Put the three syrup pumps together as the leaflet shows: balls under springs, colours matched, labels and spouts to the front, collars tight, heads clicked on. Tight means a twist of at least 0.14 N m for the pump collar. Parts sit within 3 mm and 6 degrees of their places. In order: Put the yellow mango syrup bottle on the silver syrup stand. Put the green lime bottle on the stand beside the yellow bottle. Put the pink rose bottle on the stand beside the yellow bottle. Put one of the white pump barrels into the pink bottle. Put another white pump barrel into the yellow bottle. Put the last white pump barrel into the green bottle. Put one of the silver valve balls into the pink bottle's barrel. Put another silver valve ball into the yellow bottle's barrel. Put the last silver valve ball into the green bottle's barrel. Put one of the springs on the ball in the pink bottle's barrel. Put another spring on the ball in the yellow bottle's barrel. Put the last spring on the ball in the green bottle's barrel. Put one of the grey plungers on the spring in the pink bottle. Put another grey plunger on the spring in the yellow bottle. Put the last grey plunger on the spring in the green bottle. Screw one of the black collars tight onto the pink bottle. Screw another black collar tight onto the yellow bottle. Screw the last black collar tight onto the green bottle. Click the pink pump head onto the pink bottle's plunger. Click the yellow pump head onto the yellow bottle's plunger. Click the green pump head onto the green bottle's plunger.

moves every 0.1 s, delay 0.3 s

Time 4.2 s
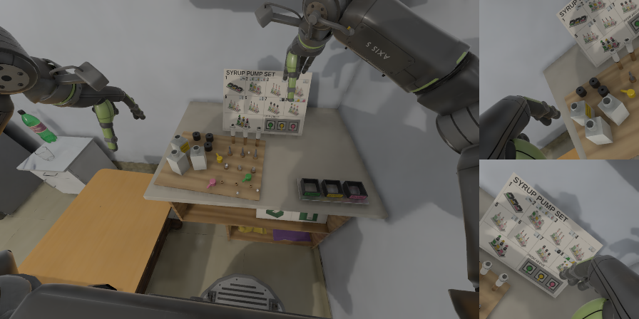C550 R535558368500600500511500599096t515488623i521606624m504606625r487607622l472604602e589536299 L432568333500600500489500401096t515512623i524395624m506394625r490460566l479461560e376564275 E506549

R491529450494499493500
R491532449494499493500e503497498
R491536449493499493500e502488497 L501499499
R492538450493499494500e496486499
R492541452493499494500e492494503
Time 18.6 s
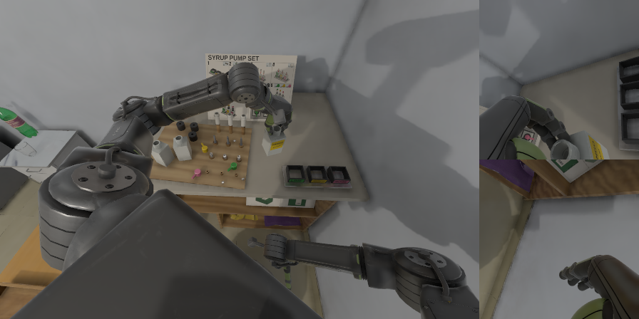C554 R549683263523575438559540570096t515488623i521606624m504606625r487607622l472604602e585595253 L532597352505600509414508450020t515471624i524434626m506436625r490458556l478458551e433575338 E537553

L557517482502511498500
L550519484501511498500
L541520487501511498500
L525519493501508498500
L510517497501505498500
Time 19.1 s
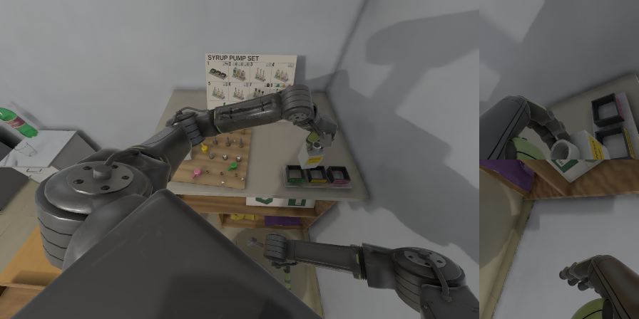C554 R549683263523575438559540570096t515488623i521606624m504606625r487607622l472604602e584595253 L564606342508599509405510469020t515471624i524434626m506436625r490458556l478458551e462584338 E537553

L502510499
Lt502478493r500499500
hold
L499499499
hold
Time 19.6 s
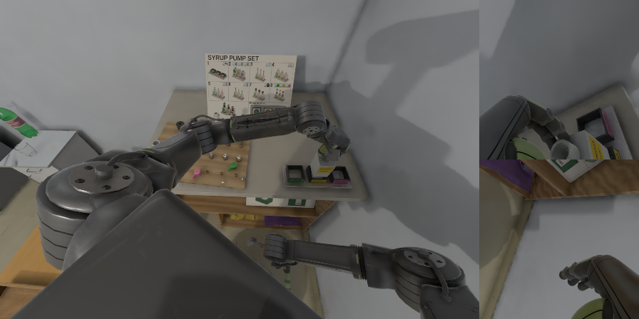C554 R549683263523575438559540570096t515488623i521606624m504606625r487607622l472604602e584596253 L574615340510599510403512480020t515471624i524435626m506436625r490458556l478458551e471588335 E537553

L499501501499500499500
L499502503497500498500
L499503502498500498500
L500503500
L499502497
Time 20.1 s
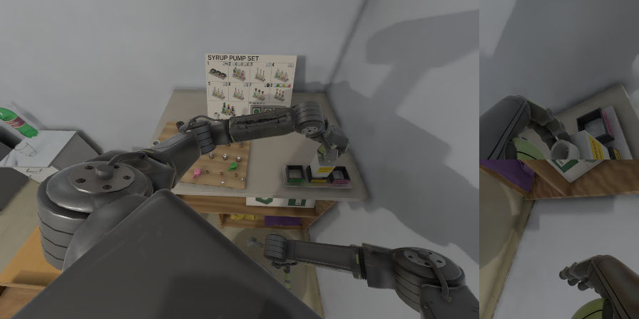C554 R549683263523575438559540570096t515488623i521606624m504606625r487607622l472604602e584595253 L573615340511599509403513480020t515471624i524435626m506436625r490457556l478458551e470589335 E537553

L498501496
L498501496
L498501498
L500501500499500501500
L502502501498500502500
